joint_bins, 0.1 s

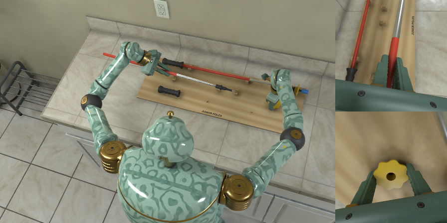R joints 88 33 -81 58 -134 109 -79, 617 -299 24, 0 -1 -100, 93 -36 0, 54. L joints 81 49 -52 87 -102 98 -94, 555 201 196, 13 -69 -71, -96 8 -25, 13. Torso joints 318. Base. Camera -293 -273 1523, 42 26 -87, 32 -94 -13

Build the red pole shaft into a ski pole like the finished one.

128 128 128 127 128 128 128 48 128 128 128 128 128 128 128 0 128 128 128 128
